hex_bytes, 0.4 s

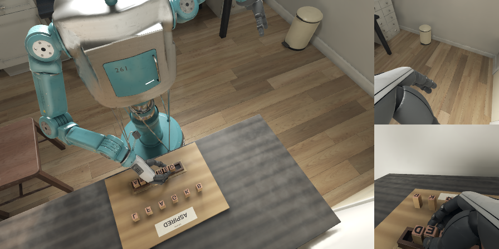R -88 814 281, 64 71 29, 39 4 -92, 15, tips 16 31 124, 24 61 125, 6 62 125. L 258 481 667, 42 75 -52, -34 -40 -85, 96, tips 15 12 123, 21 -106 124, 4 -106 125. Base. Camera 1675, 0 86 51, 100 0 0

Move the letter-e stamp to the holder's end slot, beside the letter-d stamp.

95F7EE6A9800800800FFB7FC80C7FB7FC7F07FC8017F47FC800800800800800800000800800800800800800800800800800800800
